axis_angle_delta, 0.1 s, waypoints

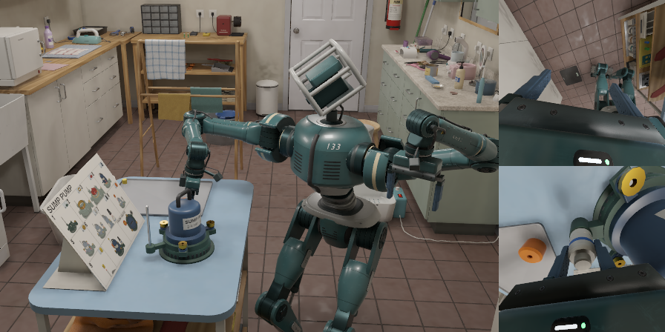R 387 -342 95, 11 -13 -99, 77 63 0, 45. L 331 402 319, 0 0 -100, 0 -100 0, 110. Base. Camera 1560 783 924, -74 -55 -39, -59 80 0

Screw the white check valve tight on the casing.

right position: 0.1 0.1 0.0; rotation: -0.03 0.01 -1.00 14.7; gripper: 5.5
left position: 0.1 0.0 0.0; rotation: 0.32 -0.91 0.25 0.3
base: 0.0 0.0 0.0
